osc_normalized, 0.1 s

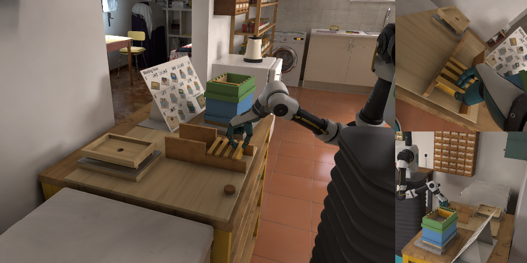R 398 -306 84, -1 0 -100, 97 -23 -1, 17, tips 15 31 125, 24 63 125, 6 63 125, -10 40 66, -21 39 59. Base. Camera 429 658 572, 11 -90 -42, -99 -13 1

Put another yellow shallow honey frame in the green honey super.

[-0.013, 0.003, -0.018, 0.000, 0.000, 0.000, 0.65, 0.000, 0.000, 0.000, 0.000, 0.000, 0.000, 0.000, 0.000, 0.000, 0.000, 0.000, 0.000, 0.000, 0.000, 0.000, 0.000, 0.000, 0.000]
